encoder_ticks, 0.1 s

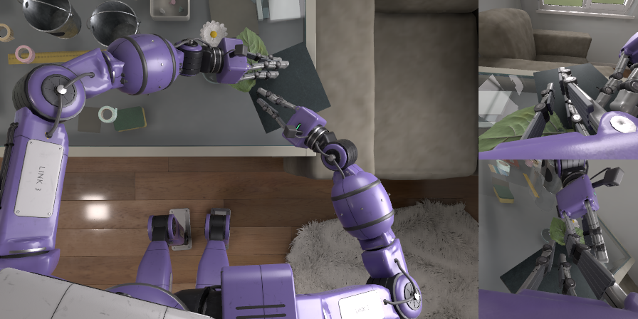R joints 7 60 2 114 -78 31 -75, 512 -247 72, 61 66 -45, 79 -53 31, 14. L joints 112 24 -119 68 53 27 -126, 608 -271 64, 4 -91 -40, -96 -15 24, 14. Torso joints 403. Camera 352 -146 1004, 0 -3 -100, 0 -100 3
2131,2726,2066,3345,1160,2398,1189,14,3327,2319,698,2821,2647,2350,610,14,403

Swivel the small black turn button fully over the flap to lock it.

2139,2717,2061,3331,1164,2404,1175,14,3313,2305,695,2804,2644,2338,601,14,402
